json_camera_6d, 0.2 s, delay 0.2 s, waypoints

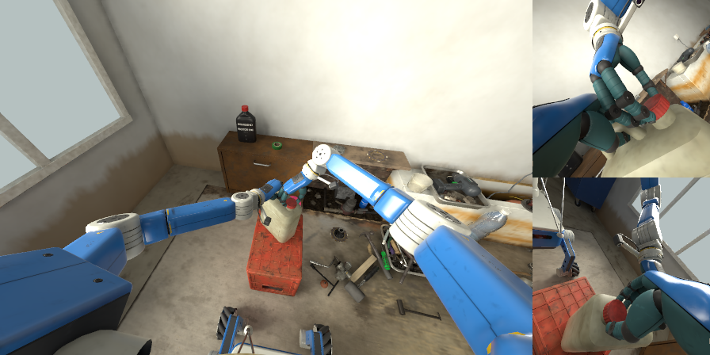R 99 96 730, 0 71 70, -98 13 -14, 35, tips 14 22 124, 21 73 125, 3 71 125. L 56 68 782, 34 30 89, -52 85 -9, 0, tips 14 -44 122, 21 -55 124, 4 -56 125. Base. Head 9 44. Camera 1098, 0 -71 -70
{"right": {"position": [0.099, 0.096, 0.730], "rotation": [0.192, 0.689, -0.699, -0.981, 0.135, -0.138], "gripper": 0.035, "thumb": [0.014, 0.022, 0.124], "index": [0.021, 0.073, 0.125], "middle": [0.003, 0.071, 0.125]}, "left": {"position": [0.056, 0.068, 0.782], "rotation": [0.780, 0.437, -0.448, -0.524, 0.847, -0.086], "gripper": 0.000, "thumb": [0.014, -0.044, 0.122], "index": [0.021, -0.055, 0.124], "middle": [0.004, -0.056, 0.125]}, "base": [0.000, 0.000, 0.000], "head": [0.155, 0.772]}

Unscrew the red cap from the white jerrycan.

{"right": {"position": [0.099, 0.094, 0.730], "rotation": [0.191, 0.689, -0.700, -0.982, 0.134, -0.136], "gripper": 0.020, "thumb": [0.016, 0.045, 0.118], "index": [0.021, 0.055, 0.121], "middle": [0.004, 0.064, 0.123]}, "left": {"position": [0.055, 0.067, 0.781], "rotation": [0.786, 0.434, -0.441, -0.520, 0.850, -0.089], "gripper": 0.000, "thumb": [0.015, -0.047, 0.121], "index": [0.022, -0.053, 0.124], "middle": [0.004, -0.056, 0.124]}, "base": [0.000, 0.000, 0.000], "head": [0.145, 0.774]}
